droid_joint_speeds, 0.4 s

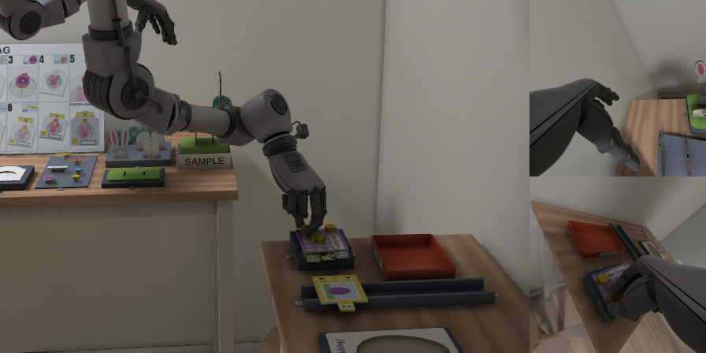R joints 2 -6 70 -43 -81 108, 386 -328 50, 1 1 -100, -12 -99 -1, 16, tips 15 31 125, 22 63 126, 5 63 125, -11 40 66, -27 37 59. L joints 23 23 88 24 -74 -1, 593 425 282, 0 0 -100, -100 0 0, 96, tips 15 12 123, 26 -105 124, 5 -106 125, -16 -106 122, -40 -102 103. Torso joints 731. Base. Camera -656 -1325 609, 65 69 -31, 73 -68 0

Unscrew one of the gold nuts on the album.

[-0.26, 0.02, 0.27, -0.08, 0.49, -0.69, 1.00, 0.002, 0.025, -0.010, -0.002, -0.010, -0.004, 0.000, -0.009, -0.004, 0.000, 0.000, -0.007, 0.001, -0.001, -0.003, 0.00, 0.00, 0.00, 0.00, 0.00, 0.00, 0.00, 0.000, 0.000, 0.000, 0.000, 0.000, 0.000, 0.000, 0.000, 0.000, 0.000, 0.000, 0.000, 0.000, 0.000, 0.000, 0.000, 0.000, 0.000, 0.000]
